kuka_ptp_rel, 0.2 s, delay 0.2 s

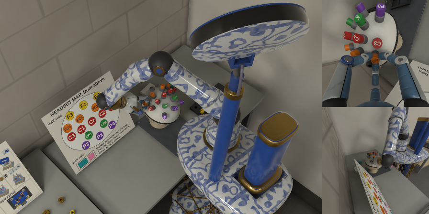R joints -33 47 13 94 -41 86 -2, 425 147 953, -3 -77 -64, 36 59 -72, 15, tips 0 -16 145, 13 8 145, -13 8 145. Torso joints 575. Base. Camera -493 748 2331, 49 -37 -79, -61 -79 -1

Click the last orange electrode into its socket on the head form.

PTP_REL {A1 -0.17, A2 0.19, A3 -0.18, A4 -0.18, A5 0.13, A6 0.26, A7 0.59}
GRIP(1.0)
SET_thumb({thumb_x 0.0, thumb_y -8.1, thumb_z 4.2})
SET_index({index_x 11.6, index_y 5.7, index_z 6.7})
SET_middle({middle_x -10.8, middle_y 5.6, middle_z 6.4})
